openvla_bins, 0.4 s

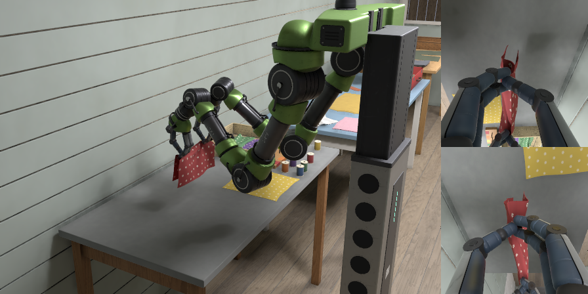R -63 -29 2001, -4 92 38, 85 23 -47, 0, tips 0 -4 140, 12 7 142, -12 4 145. L -154 20 1868, -5 93 38, -85 -24 47, 0, tips 0 -10 138, 12 -14 145, -12 -10 144. Base. Camera 897, -1 -94 -35

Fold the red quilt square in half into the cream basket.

88 114 149 130 125 133 0 128 128 128 128 128 128 128 128 128 88 115 148 132 126 133 0 128 128 128 128 128 128 128 128 128 128 128 128
